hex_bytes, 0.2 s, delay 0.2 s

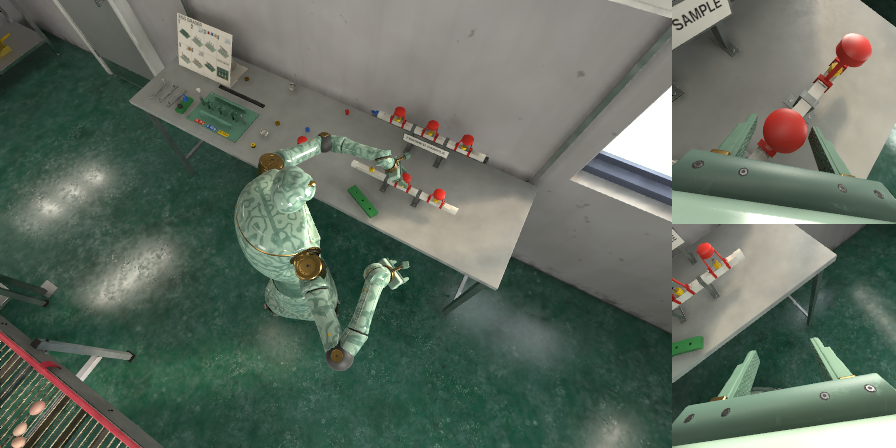R 220 1332 414, 52 79 33, 54 0 -84, 72. L 302 1447 922, 59 81 0, 0 1 -100, 72. Base. Camera 2437, -2 91 42, 100 2 0

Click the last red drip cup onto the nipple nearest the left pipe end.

80080080080080080058E802803706800800800591800800800
